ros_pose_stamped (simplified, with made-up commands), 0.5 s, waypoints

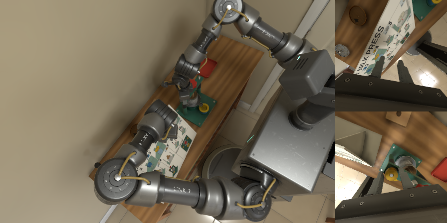R 486 -34 1060, 0 0 -100, 66 -75 0, 40. L 425 201 1132, 0 0 -100, -89 -45 0, 35. Base. Camera 191 359 1993, 32 -28 -91, -82 -56 -11
right_pose: {position: {x: 0.4859, y: -0.0336, z: 1.0602}, orientation: {x: 0.936, y: 0.351, z: 0.002, w: 0.001}}
right_gripper: {position: 0.0404}
left_pose: {position: {x: 0.4248, y: 0.2005, z: 1.1318}, orientation: {x: -0.852, y: 0.523, z: -0.002, w: 0.000}}
left_gripper: {position: 0.0352}
base: {forward: 0.0000, left: 0.0000, turn_left: 0.000}

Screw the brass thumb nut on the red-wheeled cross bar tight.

right_pose: {position: {x: 0.4862, y: -0.0342, z: 1.0588}, orientation: {x: 0.621, y: 0.784, z: 0.002, w: 0.000}}
left_pose: {position: {x: 0.4249, y: 0.2003, z: 1.1315}, orientation: {x: -0.852, y: 0.523, z: -0.002, w: 0.000}}
base: {forward: -0.0001, left: 0.0000, turn_left: 0.000}
